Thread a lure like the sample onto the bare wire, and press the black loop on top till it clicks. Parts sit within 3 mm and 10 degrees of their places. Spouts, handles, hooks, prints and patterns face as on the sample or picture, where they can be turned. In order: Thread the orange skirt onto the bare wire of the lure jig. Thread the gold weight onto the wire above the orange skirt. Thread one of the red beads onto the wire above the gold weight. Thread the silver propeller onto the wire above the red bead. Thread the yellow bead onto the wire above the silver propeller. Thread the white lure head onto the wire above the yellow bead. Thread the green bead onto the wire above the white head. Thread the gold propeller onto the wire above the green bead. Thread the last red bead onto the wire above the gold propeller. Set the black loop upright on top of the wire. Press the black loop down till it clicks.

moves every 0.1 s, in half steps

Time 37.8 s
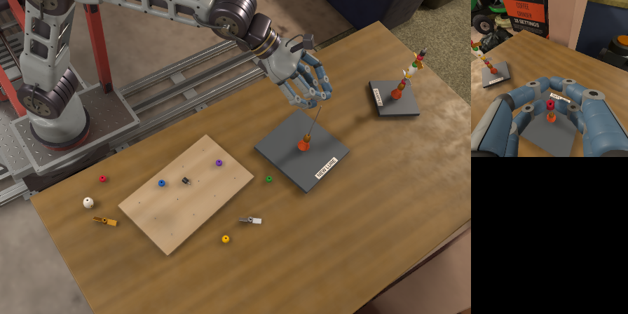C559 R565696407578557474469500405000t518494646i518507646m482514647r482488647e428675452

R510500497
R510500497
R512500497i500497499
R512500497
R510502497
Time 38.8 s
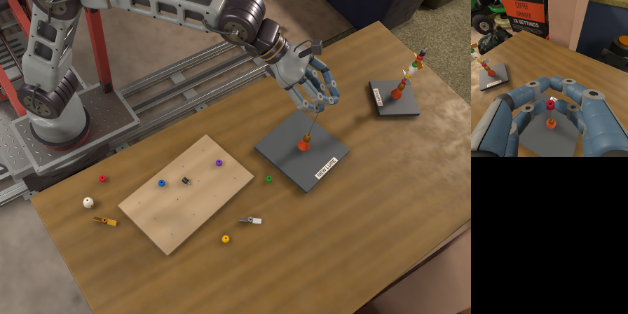C559 R569698405578557474469500405000t518494646i518507646m482514647r482488647e432677450

R500510500
hold
hold
hold
R500508500t500503499
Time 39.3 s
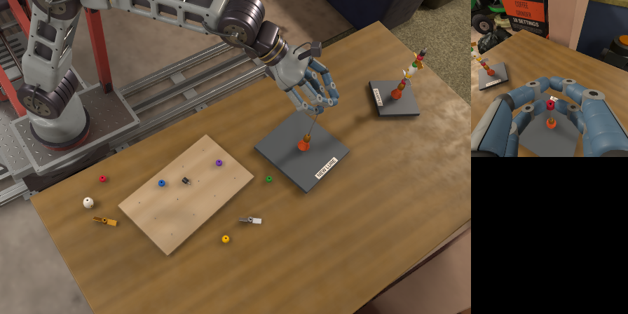C559 R569699405578557474469500405000t518494646i518507646m482514647r482488647e432677450

R500520500
R500542500
R499558502
R500578500
R500586500
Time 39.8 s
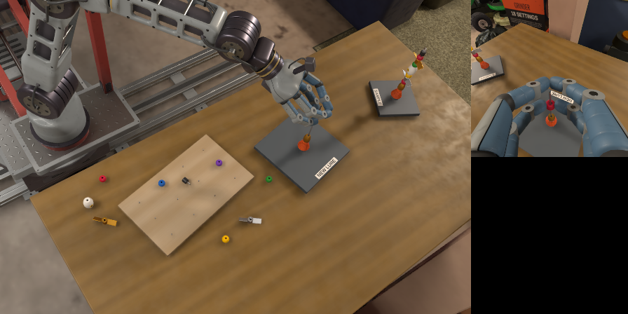C559 R569710405578557475469500405000t518494646i518507646m482514647r482488647e431676451

R498586499
R497570500
R498550499
R500532500
R500516500
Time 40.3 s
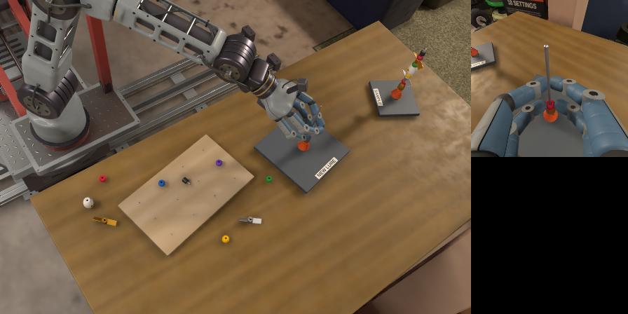C559 R569726405578557475469500405000t518494646i518507646m482514647r482488647e432677450

hold
hold
Rt500502499
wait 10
Rt500497500i500502499m500498499r500502499
Rt500488501i500511501m500504500r500495500
Rt500484501i500516501m500507500r500491500
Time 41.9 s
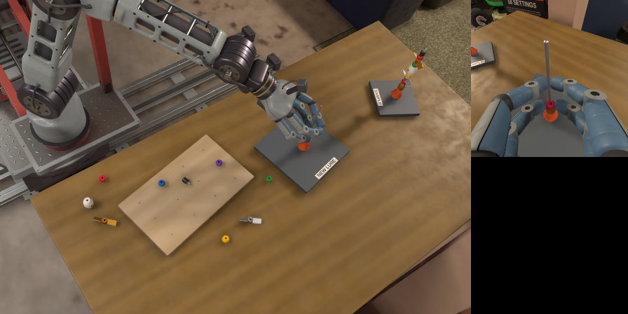C559 R569727405578557475469500405004t518490646i518510646m482515647r482487647e432677450

Rm500507500r500491500
Ri500507500r500494500
Rm500502500
hold
R497498500
R490490503t500501500i500499500
